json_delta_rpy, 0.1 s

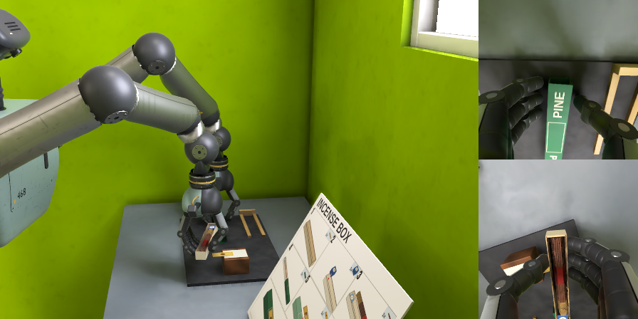R 498 71 91, 0 -1 -100, -100 1 0, 19, tips 0 -19 144, 23 18 146, 0 18 146, -23 18 146. L 486 402 30, 0 0 -100, 98 19 0, 39, tips 0 29 145, 23 -28 147, 0 -28 147, -23 -28 147. Base. Camera 705 -1079 637, -10 95 -28, 99 11 0

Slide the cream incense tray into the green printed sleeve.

{"right": {"grip": 0.04}, "left": {"thumb": {"thumb_x": 0.0, "thumb_y": -1.0, "thumb_z": 0.0}, "index": {"index_x": 0.0, "index_y": 1.1, "index_z": 0.0}, "middle": {"middle_x": 0.0, "middle_y": 1.1, "middle_z": 0.0}, "ring": {"ring_x": 0.0, "ring_y": 1.1, "ring_z": 0.0}}}
